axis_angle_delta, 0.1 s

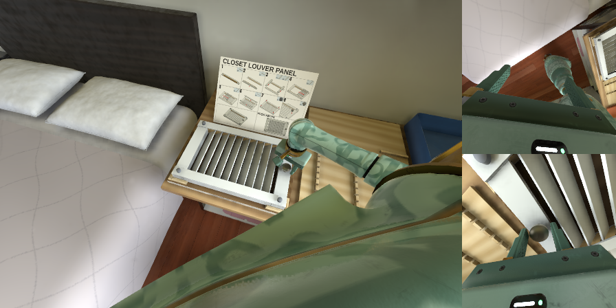R 323 -402 857, 0 -1 -100, 92 40 -1, 45. L 392 413 1369, 0 0 -100, 0 -100 0, 110. Base. Head -28 56. Camera 88 -33 1517, 49 -26 -83, -47 -88 0

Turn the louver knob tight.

right position: 0.0 0.0 0.1; rotation: 0.02 -0.01 1.00 20.5
left position: 0.0 0.0 0.0
base: 0.0 0.0 0.0
